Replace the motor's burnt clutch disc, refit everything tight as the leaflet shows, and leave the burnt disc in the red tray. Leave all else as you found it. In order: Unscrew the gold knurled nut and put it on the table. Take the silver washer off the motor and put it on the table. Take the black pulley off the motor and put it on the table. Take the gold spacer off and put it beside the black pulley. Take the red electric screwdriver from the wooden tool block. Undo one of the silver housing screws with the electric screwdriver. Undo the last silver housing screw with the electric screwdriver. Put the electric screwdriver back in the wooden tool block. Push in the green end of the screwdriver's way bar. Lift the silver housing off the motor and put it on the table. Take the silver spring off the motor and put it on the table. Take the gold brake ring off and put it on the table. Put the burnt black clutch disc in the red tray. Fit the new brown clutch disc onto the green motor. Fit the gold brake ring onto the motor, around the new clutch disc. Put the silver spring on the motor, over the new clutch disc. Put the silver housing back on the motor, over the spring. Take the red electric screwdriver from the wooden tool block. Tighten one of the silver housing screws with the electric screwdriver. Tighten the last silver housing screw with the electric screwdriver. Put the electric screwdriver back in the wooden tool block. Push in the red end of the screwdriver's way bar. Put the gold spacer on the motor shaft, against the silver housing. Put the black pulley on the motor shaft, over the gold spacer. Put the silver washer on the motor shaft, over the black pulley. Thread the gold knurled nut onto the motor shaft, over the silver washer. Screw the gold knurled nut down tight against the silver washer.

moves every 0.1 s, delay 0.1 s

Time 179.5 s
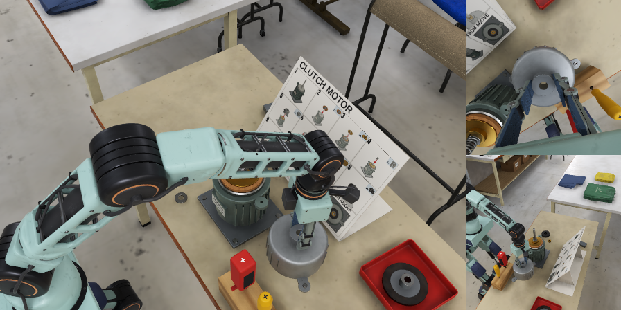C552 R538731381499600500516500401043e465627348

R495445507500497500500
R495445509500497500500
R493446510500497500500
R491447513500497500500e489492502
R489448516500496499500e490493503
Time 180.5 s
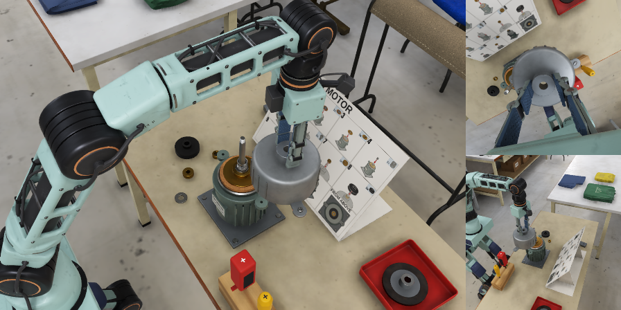C552 R526676398500600500530500405043e451618354

R472477539501493500500
R470486541501492500500
R470497541500491500500
R473506538500490500500
R480510528501491500500
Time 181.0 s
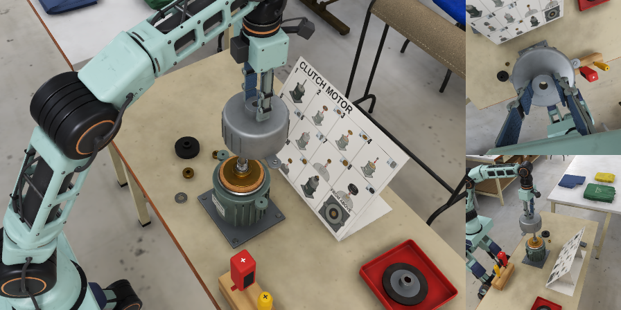C552 R511669420500600499544500410043e447617362

R488512515501492500500
R495517505
R499524502
R500532500500500500500e503501495
R500537499
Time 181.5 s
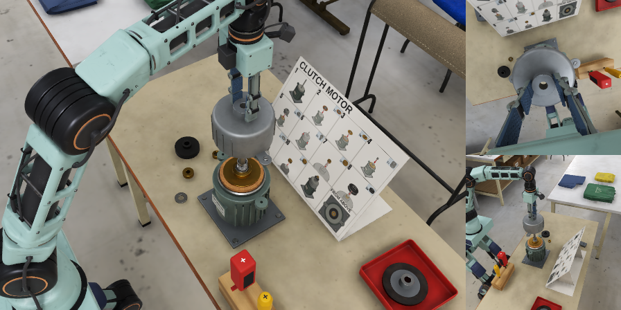C552 R507681426500600500552500415043e445616363

R500530499
R500517499
R499506499
hold
hold
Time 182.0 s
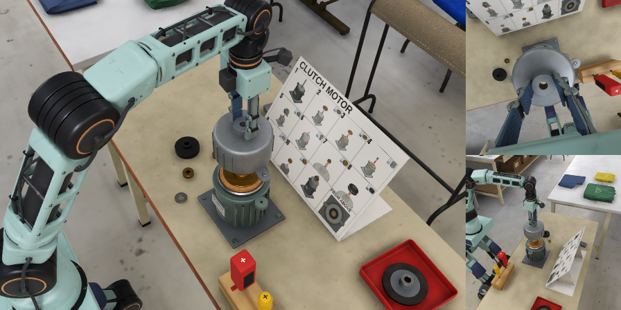C552 R507693426500600500553500415043e447617362

hold
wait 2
R499503500500499500500
R499509501
R500511501
R499511500
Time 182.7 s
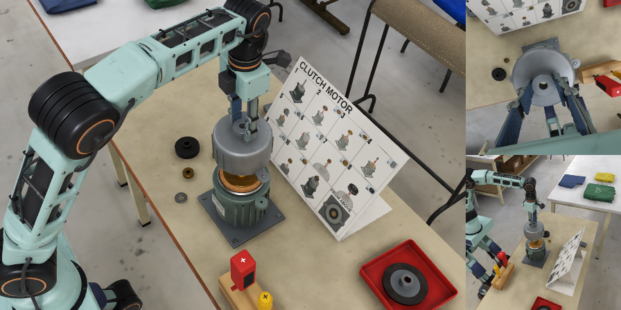C552 R506695426500600500553500415043e447617362

R499510499500499500500
R500510499
R500513500
R500518500
R499526500
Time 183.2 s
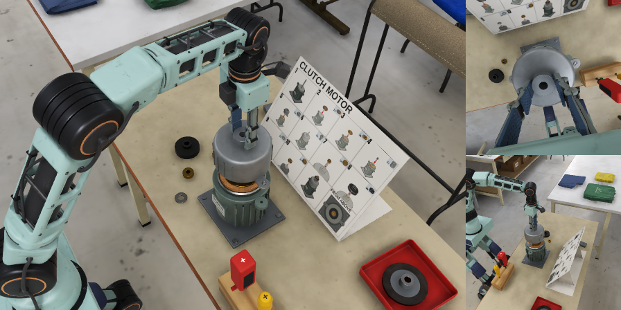C552 R507703426500600500554500416043e448618362

R500531500
R500527500
R499519499
R499511499
R500506500
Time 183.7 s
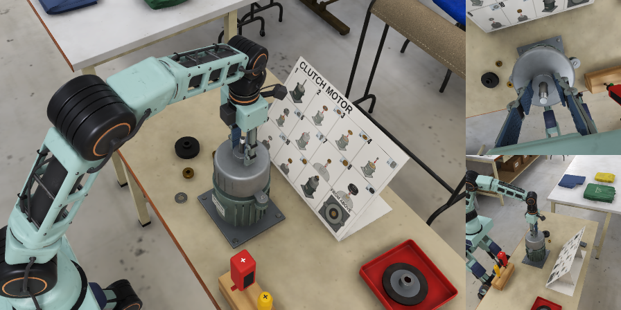C552 R506718427500600500554500416043e452620363

R500502500
hold
hold
R499501500500500500519
hold
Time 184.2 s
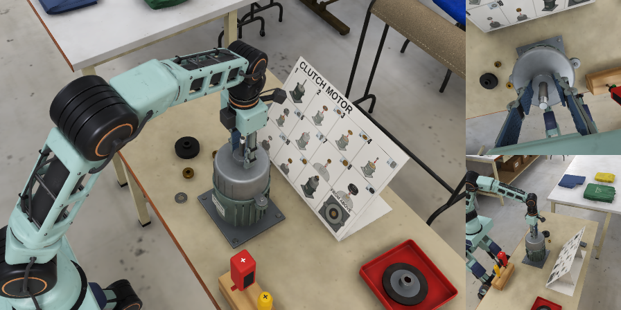C552 R506720426500600500554500416044e452620364

hold
R500501499
hold
hold
R500496500
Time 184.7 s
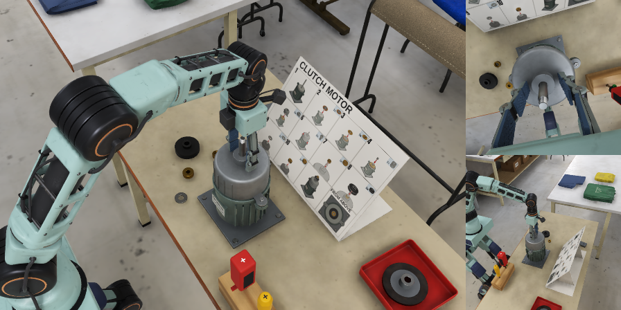C552 R506721426500600500554500416063e452620364

R500490500
R500479500
R500467500
R500462500
R500466500500501500500
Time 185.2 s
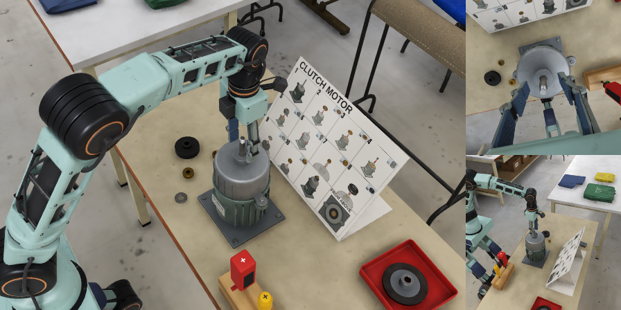C552 R506709426500600500554500416063e449619363

R500472500500504500500e496497496
R500477498501508499500
R501479494501512497497
R500480490502515496500
R500484486502517496500
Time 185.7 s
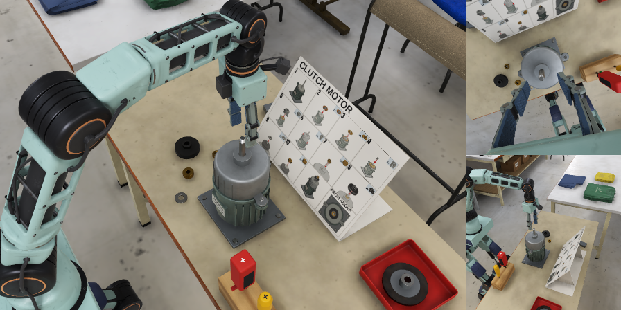C552 R506695425504600502542500409060e444615361

R501487481501518496500
R501492477501517496500
R500497473501517495500
R500500470500517495500
R501503468500517495500
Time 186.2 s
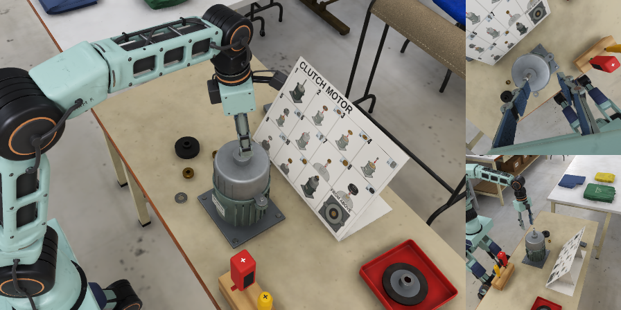C552 R506690412513599502510500400060e431610356

R501507467500517496500
R500510465499517496500
R500513464498517495500
R500514464498518495500
R500515464499517496500
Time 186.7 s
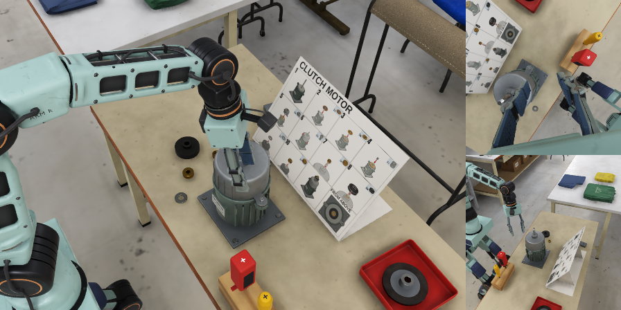C552 R506696393522598495477500403060e419607353

R501517464498517496500
R501518466497517495500
R500518468497517495500
R500517470497517496500
R500517472497517497500
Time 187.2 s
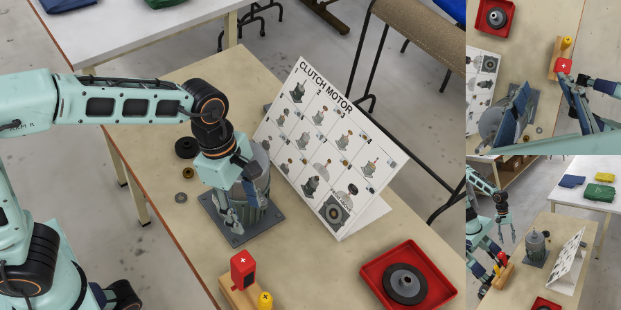C552 R506705375526595484447500415060e414606351

R500517476497517496500
R500516480496518496500
R500513485496517497500
R500511490497515497500
R499508493497512498500
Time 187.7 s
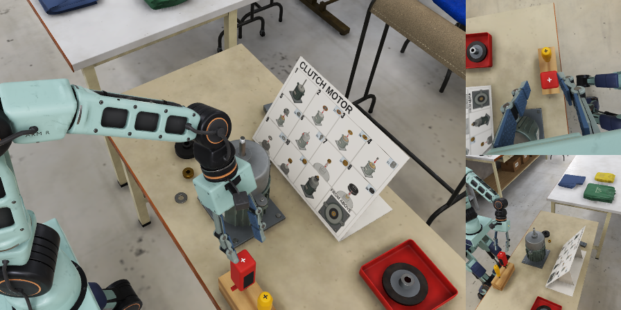C552 R506713364524592470422500437060e418607351

R499505497498509499500
R501502499499505499500
hold
hold
R499506500
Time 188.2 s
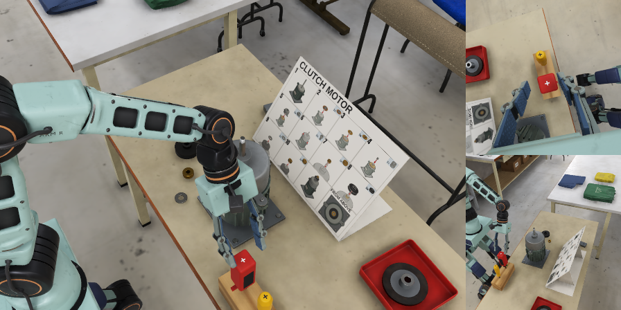C552 R506715362523591464416500446060e422608352

R498513499
R498521498
R499527498
R499532498
R500532499
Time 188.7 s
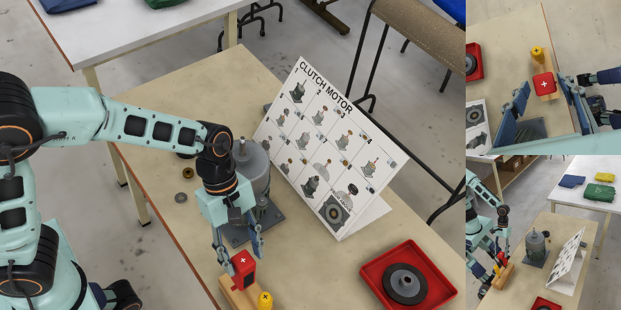C552 R505726361522591464416500446060e427609353

R500525500
R500515501
R499507501
hold
hold
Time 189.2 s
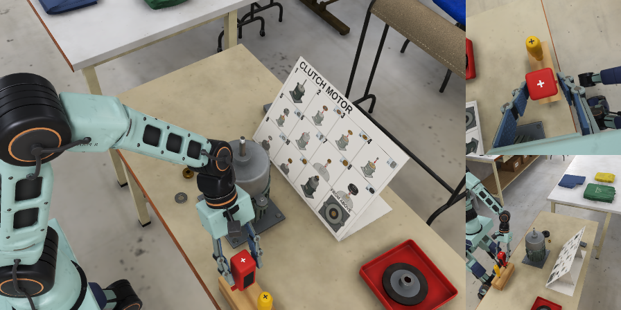C552 R505736361523591464416500446060e435611354

R500500499500500500469
hold
hold
hold
hold
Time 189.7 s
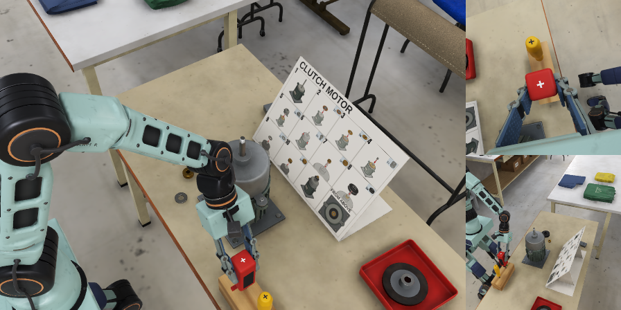C552 R505736361523591464416500446042e434611354

hold
R500499500
R500495500
R500488500
R500478500
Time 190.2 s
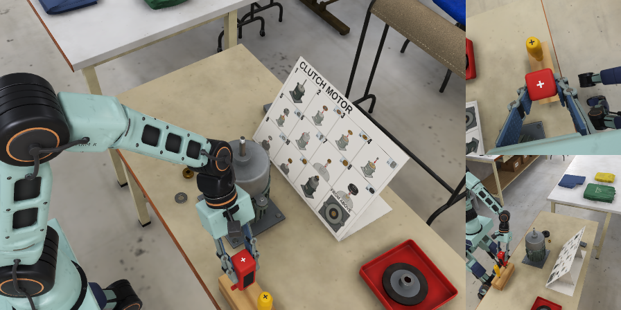C552 R505734361523591465416500446042e434611354

R500470500
R500465500
R500465501
R500474501
R500484500
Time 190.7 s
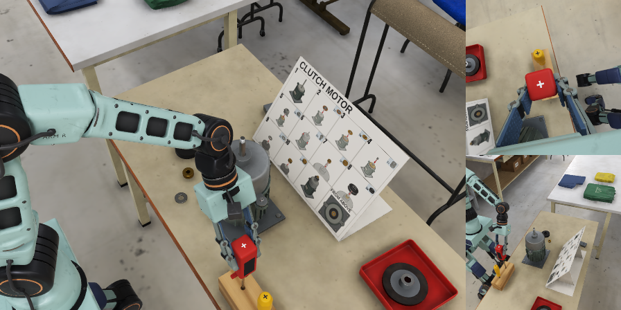C552 R505718361523591465416500446042e423608352

hold
R500497500
hold
hold
R499495505500499500500
R498489512500498500500
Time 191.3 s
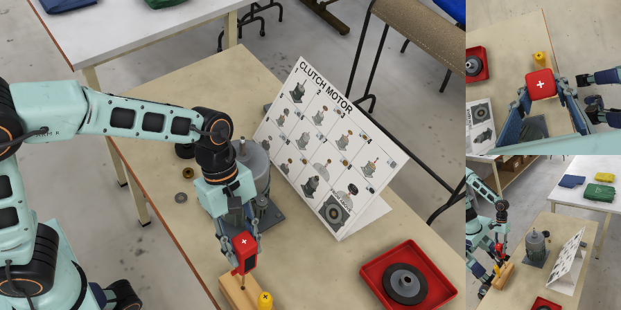C552 R505715361523591464416500446042e421607352

R496480522500496500500
R495472531500495500500
R495467537500494500500
R495465540500493500500
R494464541500492500500
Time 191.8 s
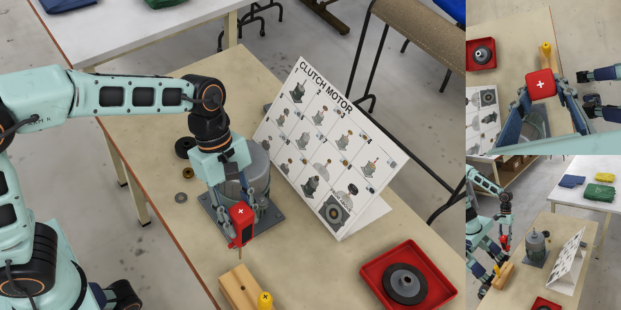C552 R504704375525591466420500440041e418607353

R494465541500492500500
R495466541500492500500
R495465542500491500500
R494465541500491500500
R494466541500490499500
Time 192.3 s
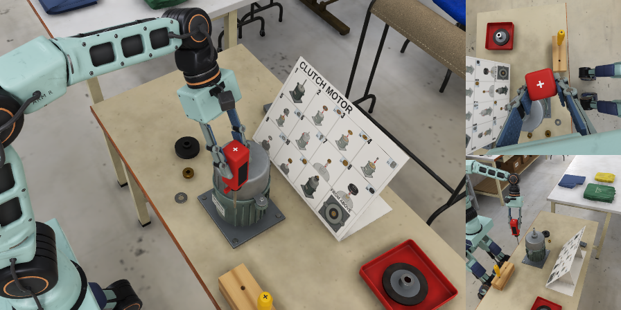C552 R501684397530591470430499428041e419607356

R494468543500489499500e515503508
R494468544500488500500
R495470543501486500500
R494472544501483500500
R494477541500482499500
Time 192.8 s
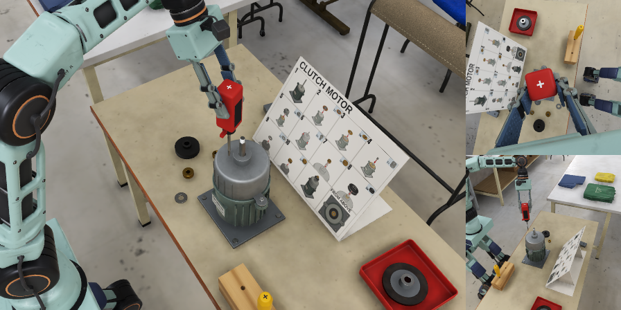C552 R498667421535591478448499415041e427610362

R495483536500482499500
R496491530501481500500
R497497524501481500500
R497504518500481500500
R498510514500481500500
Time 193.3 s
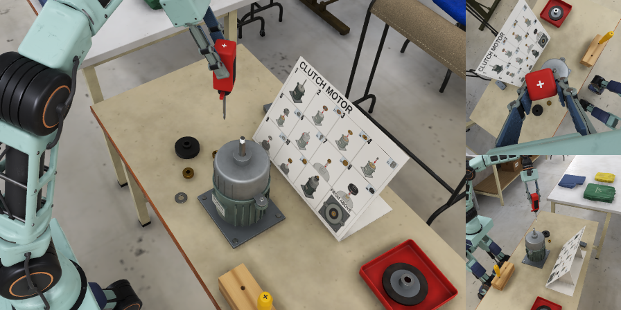C552 R496659440541591491480500402042e431612367

R498515509501482500500
R499519506501482500500
R499524503500482500500
R499528501500482500500
R499530499500481500500
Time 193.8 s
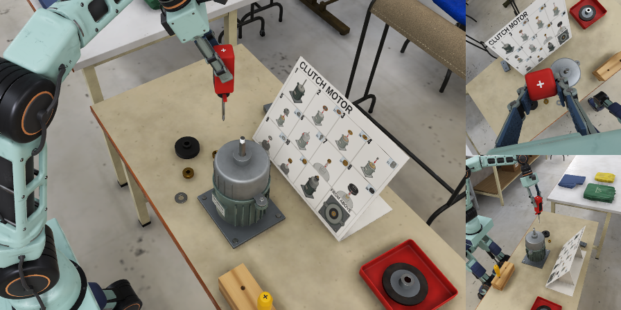C552 R495669445541591506516500401042e427609361

R499531498500481500500
R500532498500483500500
R500530498500485500500
R500522498500489500500
R499512499500493500500
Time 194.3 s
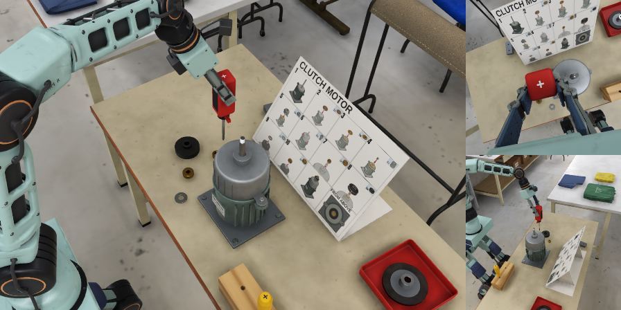C552 R495687444537591520547500412041e422608357

R499504500
R499501500500499500500
hold
hold
R500503499
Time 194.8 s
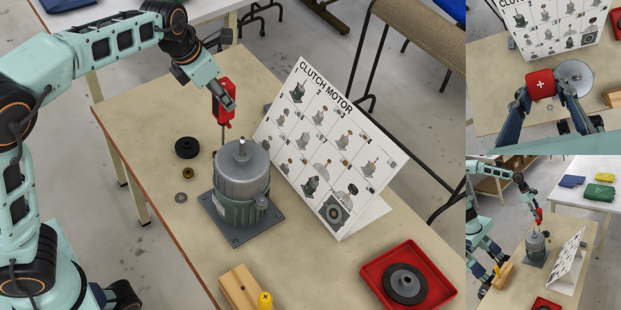C552 R495691444536591523553500415041e422608357

R499508499
R499510500
R499509500
R499507500
R499505500
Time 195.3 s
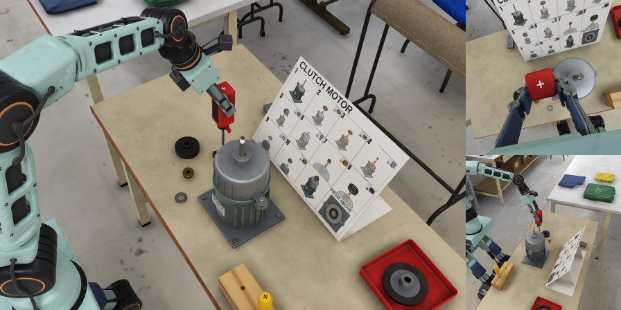C552 R495695444536591523553500415041e423608357

R500504500e504501498
R500505499
R500507499
R499510500
R500511500500500500500
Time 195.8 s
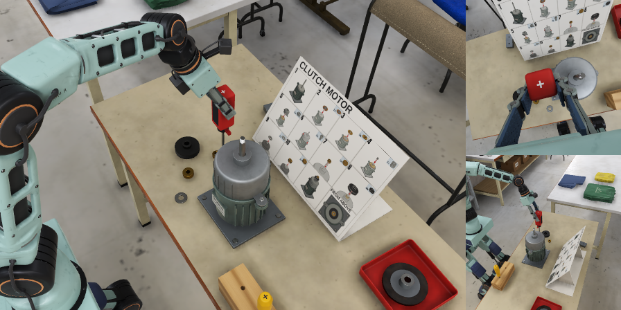C552 R495697444536590523553500415041e425608357

hold
hold
hold
hold
hold
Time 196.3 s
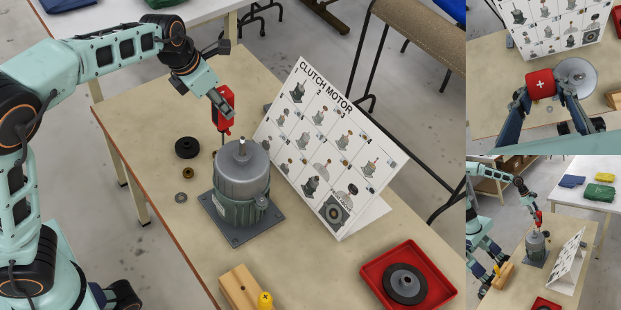C552 R494697444537590523553500415041e424608357

hold
hold
hold
hold
hold
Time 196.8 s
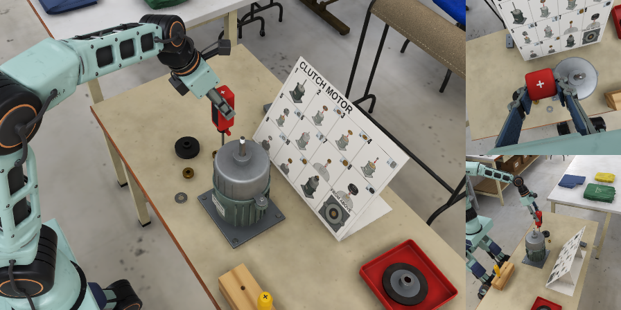C552 R494697444537590523553500415041e424608357

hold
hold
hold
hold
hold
